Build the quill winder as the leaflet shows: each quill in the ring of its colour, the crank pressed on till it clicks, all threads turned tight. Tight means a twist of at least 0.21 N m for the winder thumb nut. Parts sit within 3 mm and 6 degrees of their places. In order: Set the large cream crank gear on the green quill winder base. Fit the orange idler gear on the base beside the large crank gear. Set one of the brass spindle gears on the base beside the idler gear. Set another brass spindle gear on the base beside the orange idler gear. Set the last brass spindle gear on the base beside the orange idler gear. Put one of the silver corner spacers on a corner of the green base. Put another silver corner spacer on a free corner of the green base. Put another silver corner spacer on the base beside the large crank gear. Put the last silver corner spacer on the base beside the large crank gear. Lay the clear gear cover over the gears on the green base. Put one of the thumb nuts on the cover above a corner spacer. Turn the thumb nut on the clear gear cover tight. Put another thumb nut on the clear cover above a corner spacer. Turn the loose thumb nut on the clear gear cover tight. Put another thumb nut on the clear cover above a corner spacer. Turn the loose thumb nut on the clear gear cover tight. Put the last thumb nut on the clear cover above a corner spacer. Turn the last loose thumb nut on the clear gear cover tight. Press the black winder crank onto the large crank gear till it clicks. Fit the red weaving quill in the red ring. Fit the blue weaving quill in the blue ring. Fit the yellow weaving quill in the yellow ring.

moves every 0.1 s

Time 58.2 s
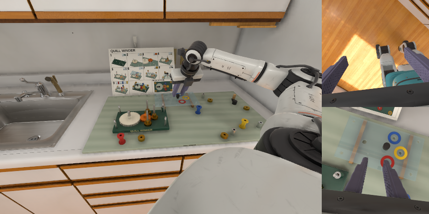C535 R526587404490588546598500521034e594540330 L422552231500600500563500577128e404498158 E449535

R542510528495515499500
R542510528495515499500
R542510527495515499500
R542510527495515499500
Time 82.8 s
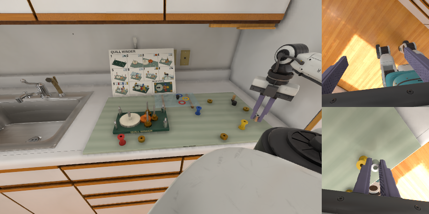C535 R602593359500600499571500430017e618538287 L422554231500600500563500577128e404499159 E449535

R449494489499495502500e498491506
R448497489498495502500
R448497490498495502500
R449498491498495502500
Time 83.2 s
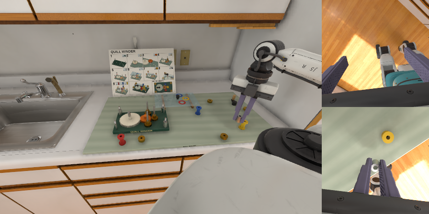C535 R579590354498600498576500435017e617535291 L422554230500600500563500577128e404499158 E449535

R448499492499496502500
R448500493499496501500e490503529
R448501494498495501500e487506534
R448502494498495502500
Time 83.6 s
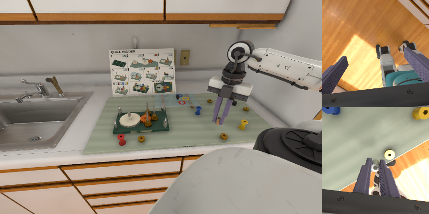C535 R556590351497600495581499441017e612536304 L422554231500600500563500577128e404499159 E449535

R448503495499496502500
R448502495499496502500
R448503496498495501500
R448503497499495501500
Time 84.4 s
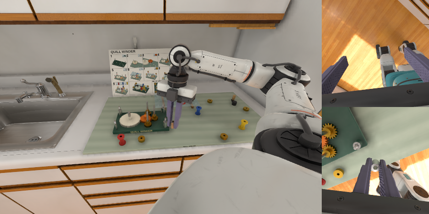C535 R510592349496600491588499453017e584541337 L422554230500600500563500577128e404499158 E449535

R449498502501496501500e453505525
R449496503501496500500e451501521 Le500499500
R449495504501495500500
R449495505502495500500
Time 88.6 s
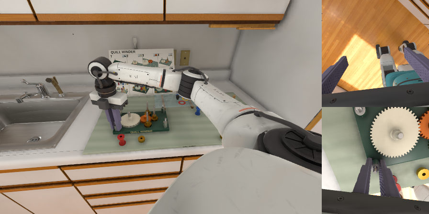C535 R452603357500600500596500470026e526547348 L422554231500600500563500577128e404499159 E449535

hold
R500500500
R500497500
R501487501
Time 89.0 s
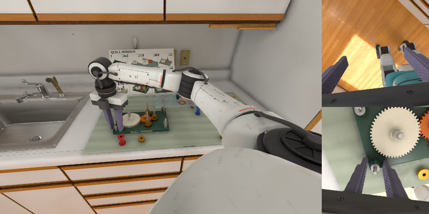C535 R453603356500600500596500470034e527547348 L422554230500600500563500577128e404499158 E449535

R502475503501499499500
R506464509503497499500
R511459517504494499500
R519464528506491499500
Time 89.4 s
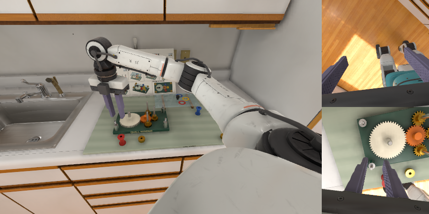C535 R456587362501600505597501477034e527541348 L422554231500600500563500577128e404499158 E449535

R525473536509488498500
R530481541510487498500
R531486541509486499500
R533490540508485500500
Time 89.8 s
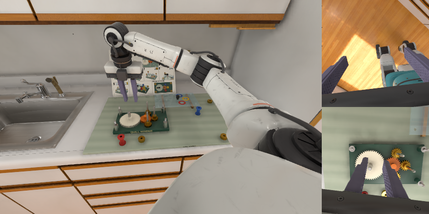C535 R470579380500598519600501498034e537536350 L422554230500600500563500577128e404499158 E449535

R534494539506485500500
R535499538505484500500
R536502536504484500500
R538505534503484500500
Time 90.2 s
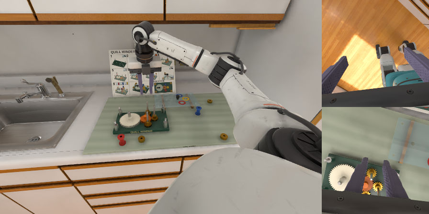C535 R486579396494597525598500522034e552537349 L422554230500600500563500577128e404499158 E449535

R538508533502484501500
R539510531501484500500
R540511529500484500500
R540513526499484499500
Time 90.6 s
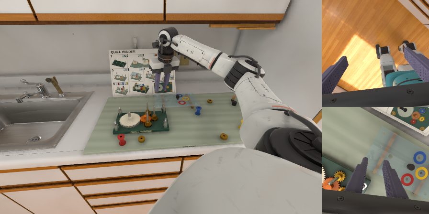C535 R501583408489597523591501542034e564539346 L422554230500600500563500577128e404499158 E449535

R541514524498484498500
R542517521496484497500
R542518519495485496500
R534518514496488496500
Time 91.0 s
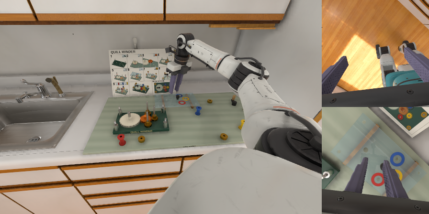C535 R522591418488598513577501564034e567540346 L422554230500600500563500577128e404499158 E449535

R523516509497491497500
R512510504
R504503501500499499500
hold
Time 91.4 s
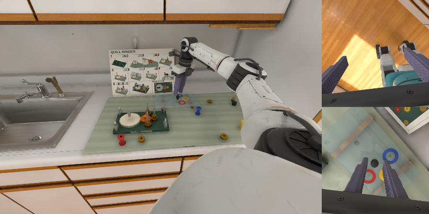C535 R526594419489599511573501568034e566541346 L422554230500600500563500577128e404499158 E449535

hold
R499500500
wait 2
R499500500
hold
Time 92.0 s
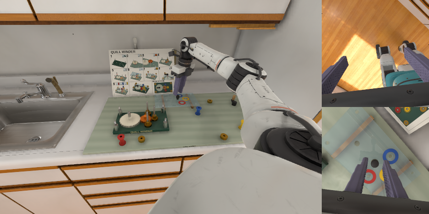C535 R526594419490599511573500568034e566541346 L422554230500600500563500577128e404499158 E449535

hold
hold
R500511500500501500506
R500521500500502500500
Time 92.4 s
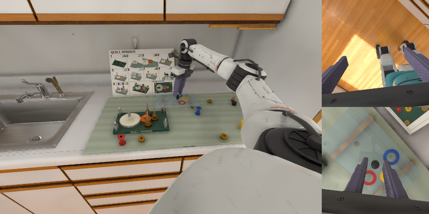C535 R526598419490599511574500567037e566541346 L422554231500600500563500577128e404499159 E449535

R501520500
R501513500
R500506499
hold
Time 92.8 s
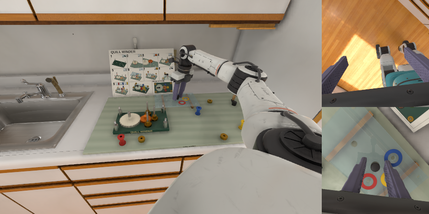C535 R526602419490599511575500567040e567543346 L422554230500600500563500577128e404499158 E449535

R500500500
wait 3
R499500500500500500460
hold
hold
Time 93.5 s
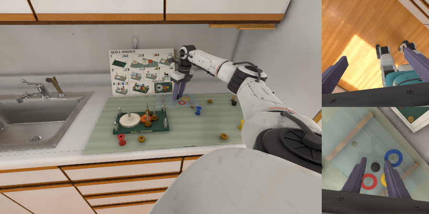C535 R526602419490599511575500567040e567543346 L422554230500600500563500577128e404499158 E449535

hold
hold
hold
R500493499
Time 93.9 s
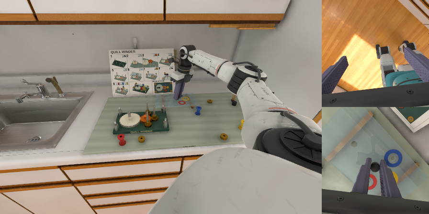C535 R526602419490599511575500567019e567543346 L422554230500600500563500577128e404499158 E449535

R498481499501500500500e502492500
R492468496503501503500
R485457491505501505500
R478455485507500507500
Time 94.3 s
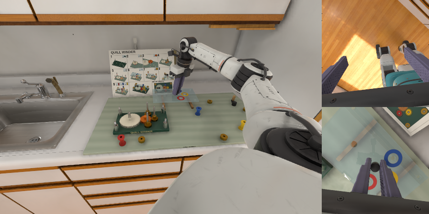C535 R522591417487598515575500566019e570540344 L422555230500600500563500577128e404499158 E449535

R471459480508500508500
R467467475506500506500
R464472471504500504500
R464480467
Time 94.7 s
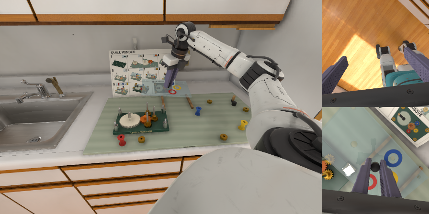C535 R508576407479594525575499566019e575539342 L422555230500600500563500577128e404499158 E449535

R464487464499499501500
R465493461497499499500
R466498460496499497500e479495507
R467503459494499495500e475494508
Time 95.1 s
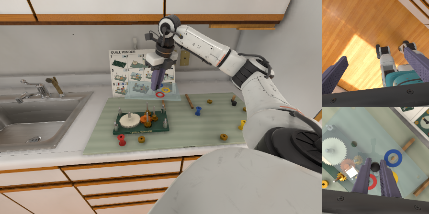C535 R493572390480596522575500566019e568537345 L422554230500600500563500577128e404499158 E449535

R469508458493499494500
R474513462493499494500
R482516472494500495500
R490513484496500497500
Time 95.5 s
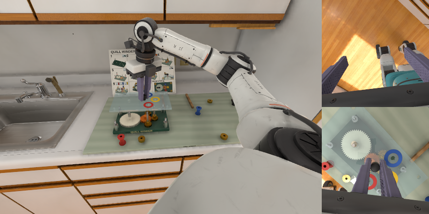C535 R481577375489599513574500567019e557537348 L422554230500600500563500577128e404499158 E449535

R497507494
hold
hold
R500499500
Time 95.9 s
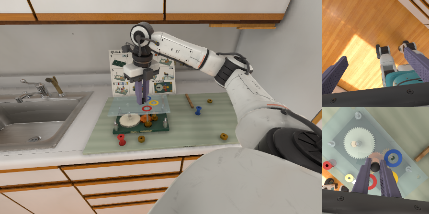C535 R480579373490599511574500567019e556537348 L422554230500600500563500577128e404499158 E449535

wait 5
R501498499
hold
hold
R500499500
hold
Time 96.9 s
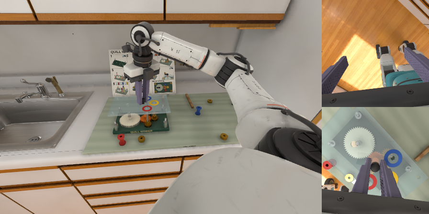C535 R481579373490599511574500567019e556537348 L422554230500600500563500577128e404499158 E449535

R500502500
R499504500
R499507500
R500509500
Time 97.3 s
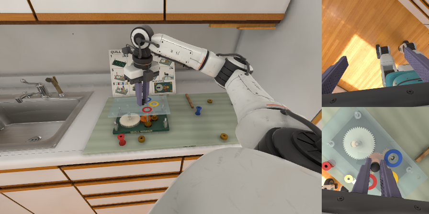C535 R480581373490599511574500567019e556538348 L422554230500600500563500577128e404499158 E449535

R500512500
R500515499
R500513499
R501508500
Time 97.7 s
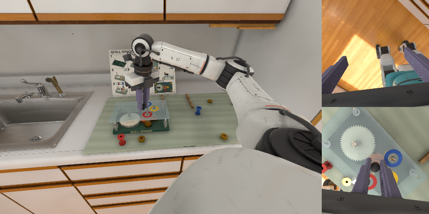C535 R480587373490599511574500567019e558540348 L422554230500600500563500577128e404499158 E449535

R500506500
R500506500
R500505500
R500503499
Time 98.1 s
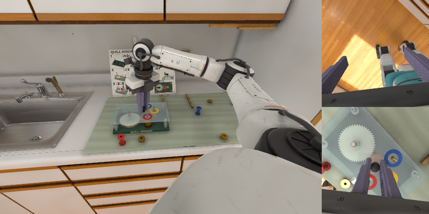C535 R481591373490599511574500567019e558541348 L422554230500600500563500577128e404499158 E449535

hold
hold
hold
R500500500
R500501500
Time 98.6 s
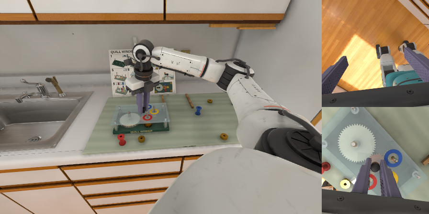C535 R480592373490599511574500567019e559541348 L422554230500600500563500577128e404499158 E449535

R500502500
R500503500
R500503500
R500503500
